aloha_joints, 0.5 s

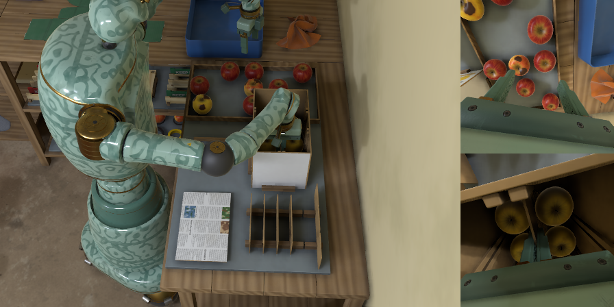R joints 93 13 -93 70 118 -101 -1, 559 -54 118, 0 1 -100, -100 0 0, 2. L joints 100 68 -87 110 130 -114 57, 452 346 205, 1 -1 -100, 39 92 -1, 76. Torso joints 307. Base. Camera 483 -1121 1454, -5 61 -79, 100 5 -2
[1.743, 1.182, -1.514, 1.918, 2.270, -1.998, 0.992, 0.69, 1.629, 0.224, -1.626, 1.229, 2.065, -1.766, -0.019, 0.02, 0.307, 0.000, 0.000, 0.000]

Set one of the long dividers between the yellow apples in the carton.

[1.742, 1.182, -1.514, 1.918, 2.269, -1.997, 0.992, 0.69, 1.630, 0.220, -1.626, 1.224, 2.066, -1.767, -0.019, 0.16, 0.307, 0.000, 0.000, 0.000]
